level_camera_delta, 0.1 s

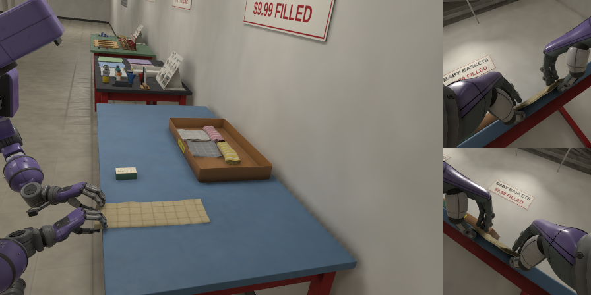R -309 692 940, 69 52 50, 42 -85 31, 15, tips 16 31 124, 21 61 126, 4 61 126, -12 61 122. L -345 691 1044, 85 52 1, -52 85 -1, 19, tips 16 -29 124, 21 -62 125, 4 -63 125, -12 -61 122. Base. Camera 694, 5 37 93, 99 -12 0

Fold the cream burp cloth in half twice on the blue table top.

R501496501500500500493t499503500i500497500m500497500r500496500 L501496500500500500493t499497500i500504500m500504500r500503500 B500500500
